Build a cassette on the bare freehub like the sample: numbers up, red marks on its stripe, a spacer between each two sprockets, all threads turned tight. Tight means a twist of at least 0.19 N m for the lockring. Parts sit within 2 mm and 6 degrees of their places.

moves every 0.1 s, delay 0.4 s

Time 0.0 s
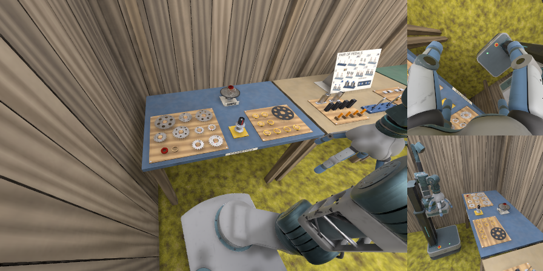C550 R610602308500600500405500470160t500407658i593500658m500593658r407500658e563545261

hold
B500500497
B501500489
B501500477
B502500466
B503500457
B503500448
R500500499 B503500440
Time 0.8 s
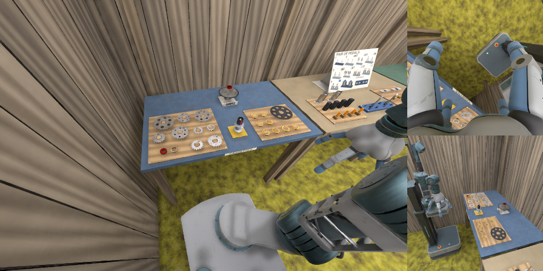C550 R610602308500600500405500470160t500407658i593500658m500593658r407500658e563545261

B504500434
B504500429
R500500501 B505500426
B505500423
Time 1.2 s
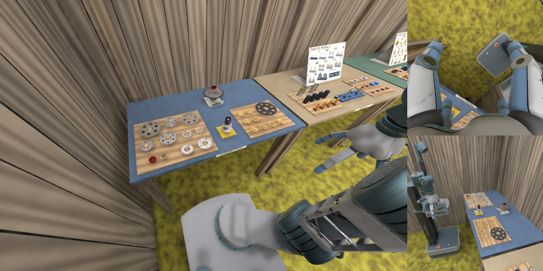C550 R610602308500600500405500470160t500407658i593500658m500593658r407500658e563545261

B505500422
B504500423
B504500426
B504500430
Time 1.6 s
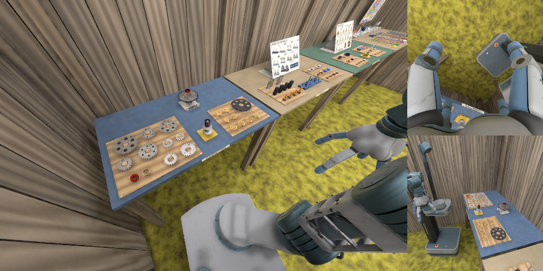C550 R610602307500600500405500470160t500407658i593500658m500593658r407500658e563545261

B504500435
B504500443
B503500451
B502500460
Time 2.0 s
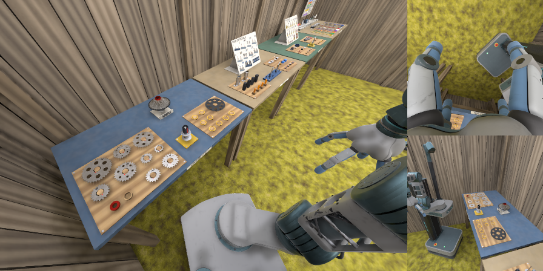C550 R610602307500600500405500470160t500407658i593500658m500593658r407500658e563545261

B502500470
B502500481
R499500501 B501500492
R499500501 B507500499
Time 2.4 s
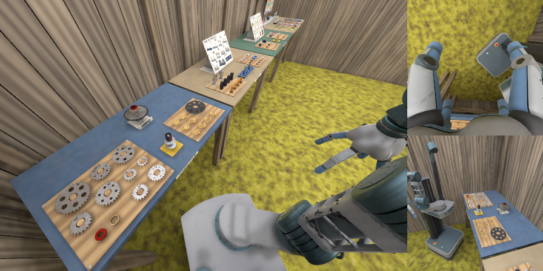C550 R610602307500600500405500470160t500407658i593500658m500593658r407500658e563545261

B521500501
B536500500
B545500499
B545500499
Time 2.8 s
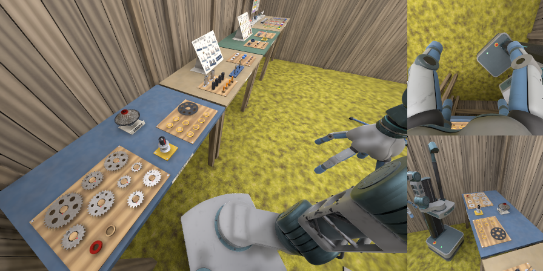C550 R610602307500600500405500470160t500407658i593500658m500593658r407500658e563545260

B537500499
B522500499
B507500502
B500500511
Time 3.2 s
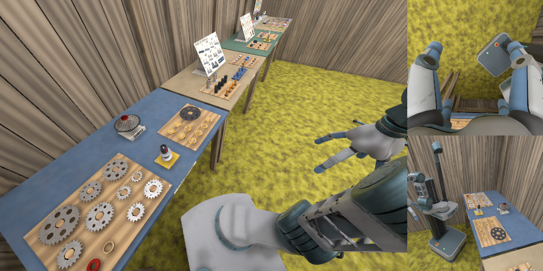C550 R610602308500600500405500470160t500407658i593500658m500593658r407500658e564545258

B501500527
R499500502 B504500542
B505500554
B505500562
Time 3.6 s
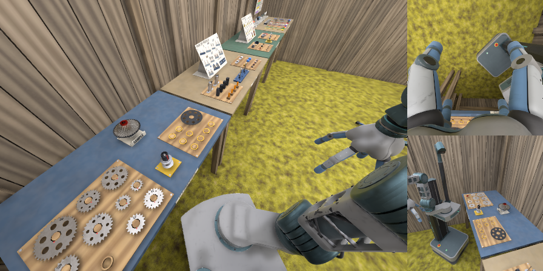C550 R610602308500600500405500470160t500407658i593500658m500593658r407500658e563545261

B506500568
R500500501 B507500570
B507500571
B506500570
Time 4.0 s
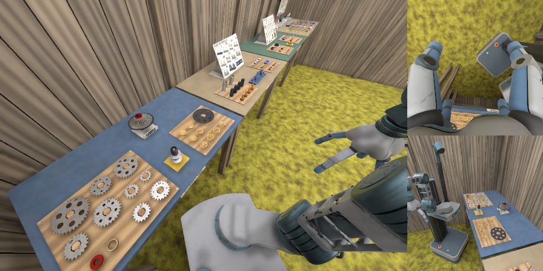C550 R610602308500600500405500470160t500407658i593500658m500593658r407500658e563545259

B506500565
B505500556
B504500545
B503500533
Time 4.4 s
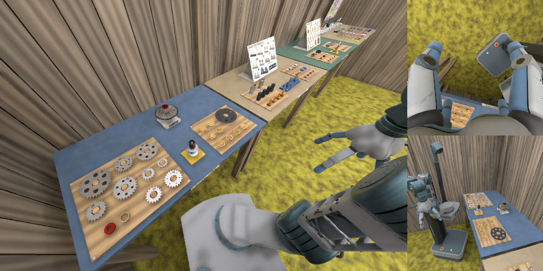C550 R610602308500600500405500470160t500407658i593500658m500593658r407500658e563545259

B502500520
hold
R500500499
hold
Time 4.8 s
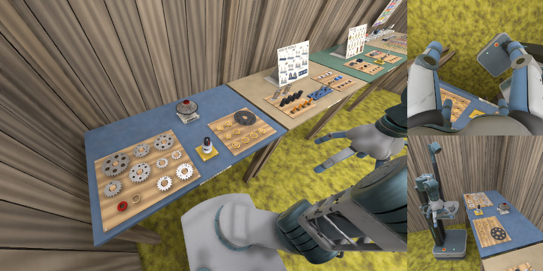C550 R610602308500600500405500470160t500407658i593500658m500593658r407500658e563545260

hold
R500500500
hold
hold
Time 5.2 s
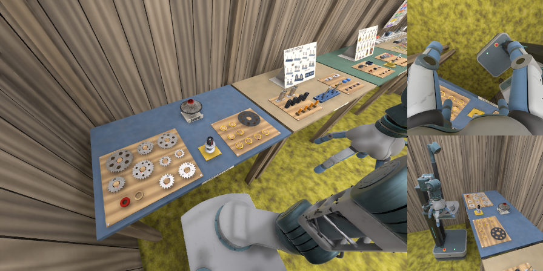C550 R610602308500600500405500470160t500407658i593500658m500593658r407500658e563545261

hold
R499502506500501500500e483502514
R497504513500502500500e469504529
R493506521500502500500e462506540
R491506522500502500500e464506541
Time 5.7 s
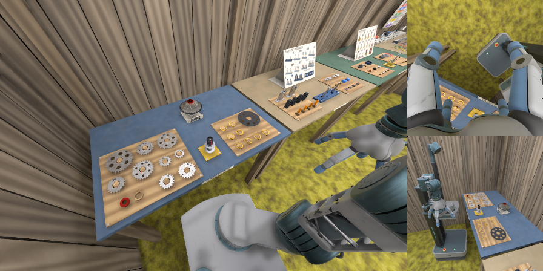C550 R610602308500600500405500470160t500407658i593500658m500593658r407500658e563545261

R489505522499503499500e475504530
R489504524499503499500e488502517
R488507532500504499500
R486515543500506499500
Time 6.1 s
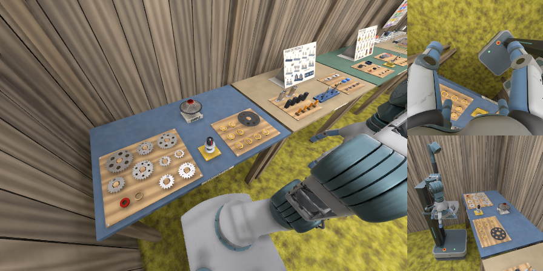C550 R609605314499600501404499473160t500407658i593500658m500593658r407500658e553547271

R484519550500507500500
R483520551500507500500
R483519550500506500500
R483519551501506500500
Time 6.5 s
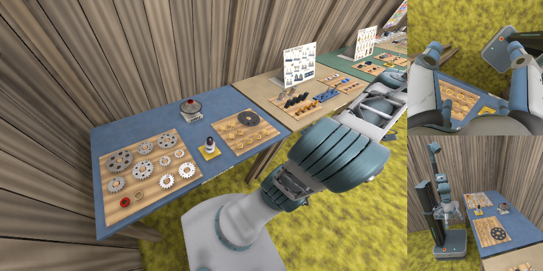C550 R604608326500600500402500478160t500407658i593500658m500593658r407500658e547547281

R484519551501507500500
R484519550501507500500
R484520550501506500500
R484520550501506500500
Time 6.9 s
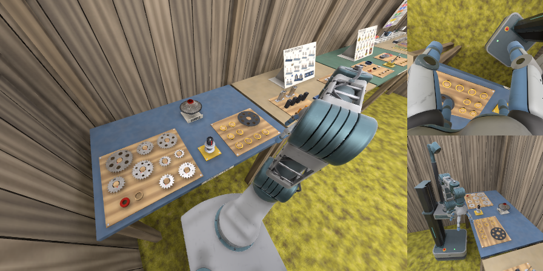C550 R597617348500600499401500488160t500407658i593500658m500593658r407500658e550546292

R484520550501507499500
R484521550501507499500
R484521550501506500500
R485521549501506500500
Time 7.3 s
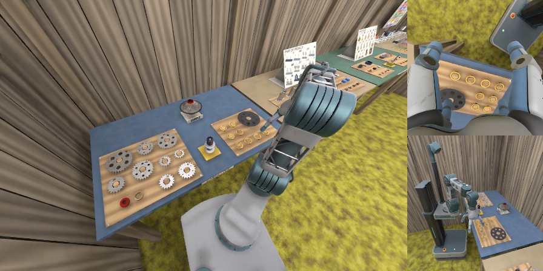C550 R590625370500600499400500498160t500407658i593500658m500593658r407500658e554546307

R485522549501507500500
R485523549501507500500
R485524549501506500500
R485524548501506500500
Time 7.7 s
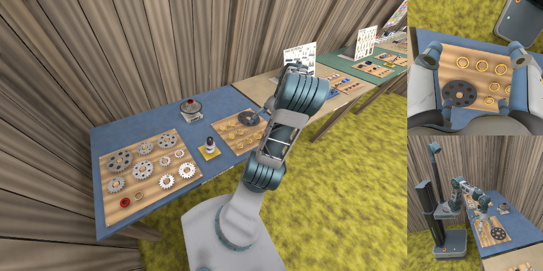C550 R583634391500600499400500508160t500407658i593500658m500593658r407500658e555549326

R486525545502507500500
R488527540502506500500
R493524528501504500500
R497519515501503500500
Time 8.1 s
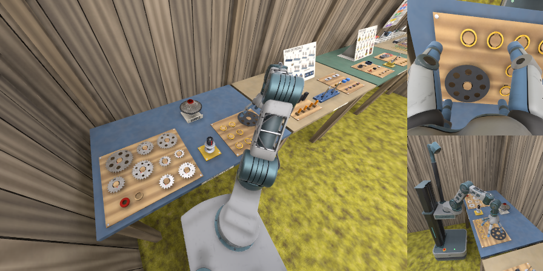C550 R576644412500600499402500518160t500407658i593500658m500593658r407500658e554558345

R500511505
hold
R501500500
hold
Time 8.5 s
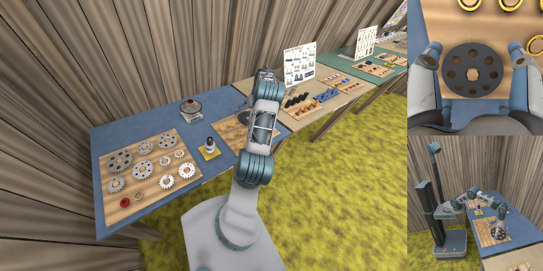C550 R571655426500600499403500526160t500407658i593500658m500593658r407500658e553571359

hold
hold
R502504500
R503509500
R503511500
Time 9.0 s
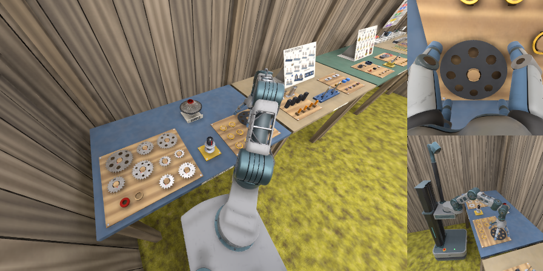C550 R571657427500600500404500527160t500407658i593500658m500593658r407500658e553572360

R501510500
R500507500
hold
hold
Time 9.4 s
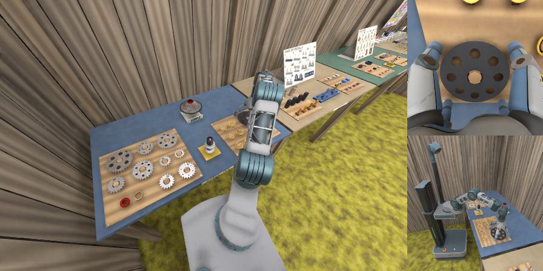C550 R572659427500600500404500527160t500407658i593500658m500593658r407500658e553573361

Rt500506500i494500500m500494500r506500500
Rt500512500i488500500m500488500r512500500
Rt500512500i488500500m500488500
Rt500501500i498500500m500498500r502500500
Rt500504501i492500502m500492502r508500502
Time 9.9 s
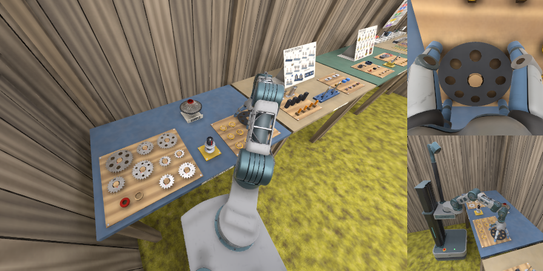C550 R572662428500600500404500527160t500407658i593500658m500593658r407500658e554574361

Rt500506501i491500502m500491502r509500502
R500499500
R500493500
R500484500
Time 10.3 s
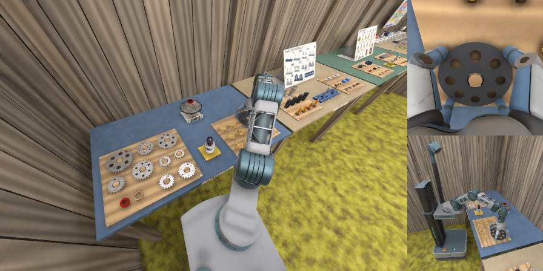C550 R572662427500600500404500527148t500416658i584500658m500584658r416500658e553574361

R499473499
R497465497
R489464490
R480467481
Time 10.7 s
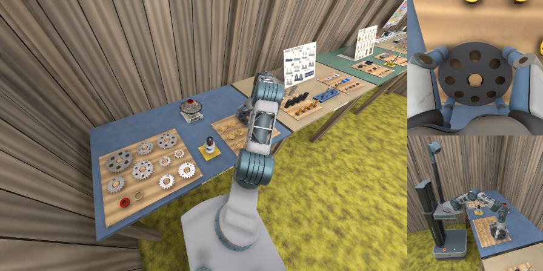C550 R572659427500600500404500527143t500419658i581500658m500581658r419500659e553574361

R471472473
R466476468
R463481466
R462485465
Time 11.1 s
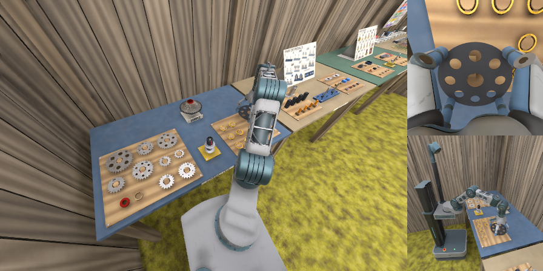C550 R569645424500600500404500527143t500419658i581500658m500581658r419500658e551568357

R462487464
R461489464
R461490464
R461492464
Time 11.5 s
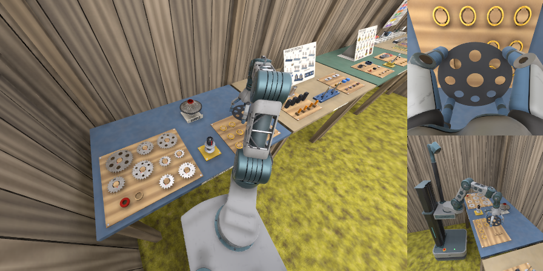C550 R555636411500600501404500527143t500419658i581500658m500581658r419500658e543555343

R461494464
R461495464
R460496464
R460498464
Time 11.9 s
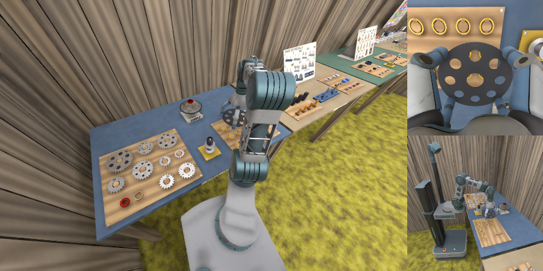C550 R538631395500600501404500527143t500419658i581500658m500581658r419500658e535548327

R460500464
R461502464
R465507468
R472511474
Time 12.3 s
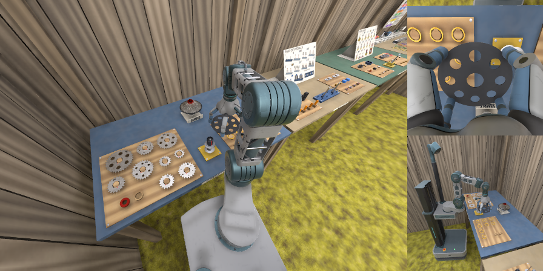C550 R521629380500600501404500527143t500419658i581500658m500581658r419500658e530545312

R483513484
R492512493
R498508499
R500503500
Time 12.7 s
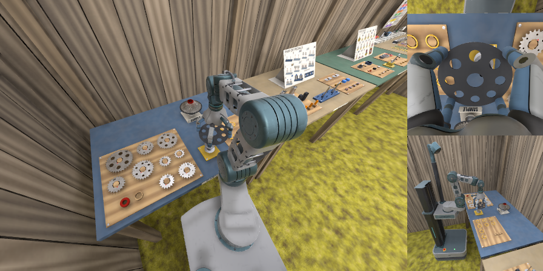C550 R506631365500600501404500527143t500419658i581500658m500581658r419500658e527547300

hold
hold
R501501500
R501503500
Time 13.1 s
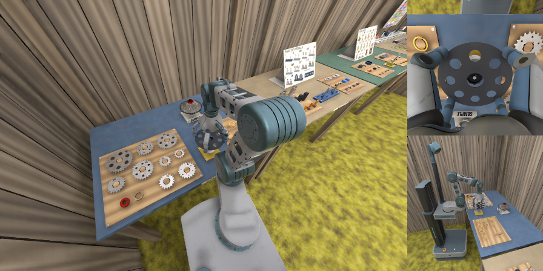C550 R502635362500600500404500527143t500419658i581500658m500581658r419500658e527547298

R501505500
R501505500
hold
hold
hold
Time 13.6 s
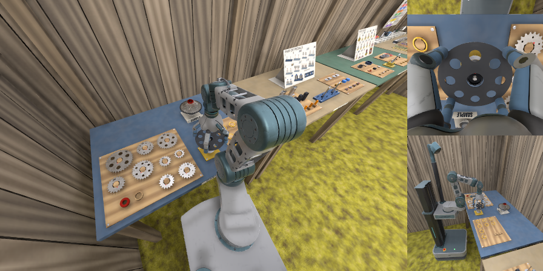C550 R503636362500600500404500527143t500419658i581500658m500581658r419500658e527547298

R500505500
R500510500
R500514500
R500515500
R500515499
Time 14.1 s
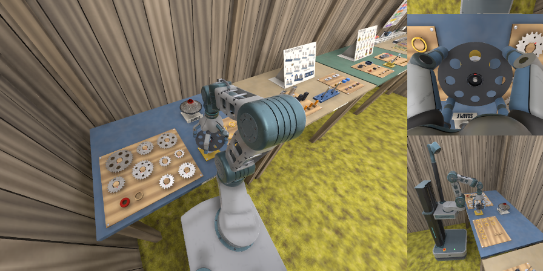C550 R503637362500600500404500527143t500419658i581500658m500581658r419500658e526547299

R500512500
R500506500
R500502500
hold
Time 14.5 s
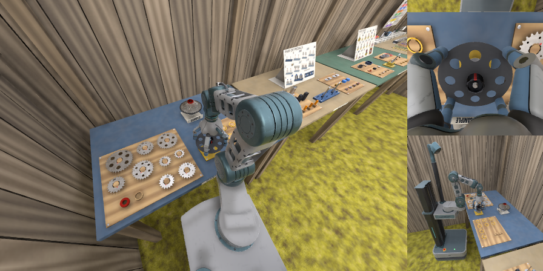C550 R503643362500600500404500527143t500419658i581500658m500581658r419500658e526546301

Ri493501501r507501501
Rt500504501i495501501m500495501r505501501
Rt500501500i498500500m500498500r502500500
Rt500499500i501500500m500501500r499500500
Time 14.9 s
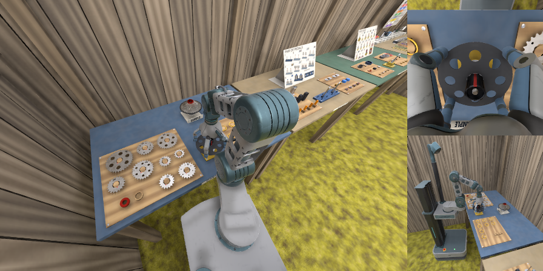C550 R503646362500600500404500527144t500419658i582500658m500582658r419500658e525546303

Rt500497500i503500500m500503500r497500500
Rt500495500i505500500m500505500r495500500
Rt500489500i510500500m500510500r490500500
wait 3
Rr499500500
hold
hold
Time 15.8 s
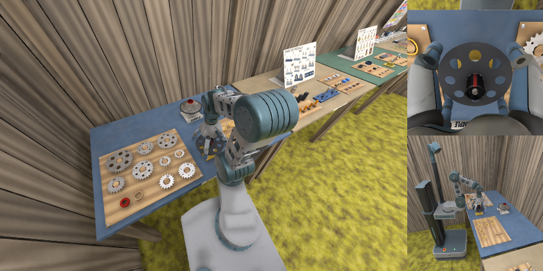C550 R503646362500600500404500527160t500406658i593500658m500593658r407500658e525546303

R500492500500501500500t500505500i495500500m500496500r505500500
R497484500500502500500
R486480498500506500500r504500499
R473480496500511500500t500504499i497500499m500497499r503500499
R459484495500514500500t500504499i496500499m500497499r504500499
R451489494500515500500t500503500m500496500r503500500
R446494493499516500500t500506502i492500502m500492502r509500502
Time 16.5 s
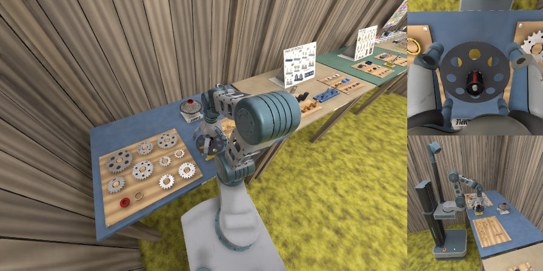C550 R502643362500600500404500528160t500410658i589500658m500590658r410500658e525546301

R445498492499516500500t500500501i500500501m500499500r501500500
R446500492500517501500t500499500i501500500r499500500
R446502493501517501500
R446503493500516501500
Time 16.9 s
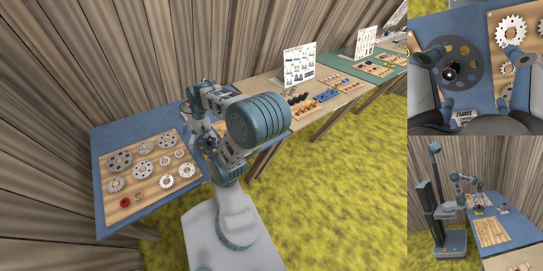C550 R487636360500600500411500546152t500415657i585500657m500586658r415500657e519546300

R446505493500516501500
R447506493500516501500
R447506492500516500500
R446507493500517500500
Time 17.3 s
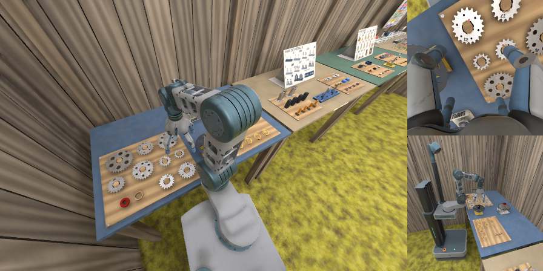C550 R463636357500600500426500567150t500415658i584500658m500584658r416500658e506545305

R446508493501517501500
R447509493501516501500
R448510493501516501500
R448511493500516501500
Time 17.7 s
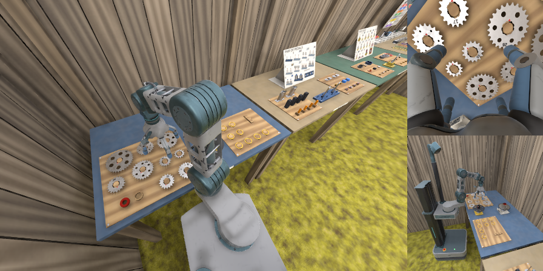C550 R440638353501600499444501583151t500415658i584500658m500585658r415500658e489546309

R448512493500516501500
R448514493501517501500
R449515493501517501500
R453517494500515501500
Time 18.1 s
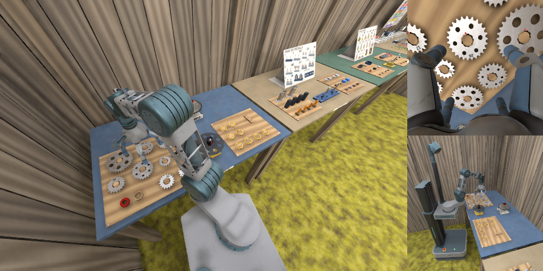C550 R416642350501600500467500594151t500415658i585500658m500585658r415500658e471551312

R460519496500513501500
R475518498501509501500
R488515499501505501500
R497508501
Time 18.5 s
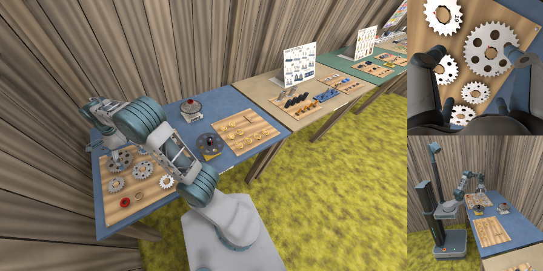C550 R394648347501600500491500600151t500415658i585500658m500585658r415500658e453561313

R500502501500501501500
R501500501
hold
hold
